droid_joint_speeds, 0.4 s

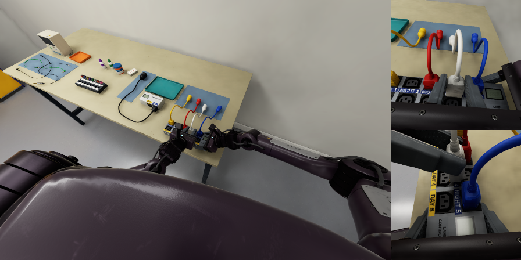R joints 55 29 -97 87 -22 -1 50, 442 89 820, 11 74 -66, 99 -15 0, 75. L joints -13 42 -46 121 35 -35 22, 452 139 892, 86 -12 -50, -14 -99 0, 29. Torso joints 789. Camera 120 20 1484, 49 14 -86, 28 -96 0

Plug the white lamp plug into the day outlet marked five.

[0.00, 0.00, 0.00, 0.00, 0.00, 0.00, 0.00, 0.41, -0.07, -0.23, -0.20, 0.02, 0.33, 0.06, -0.40, 1.00, 0.000]
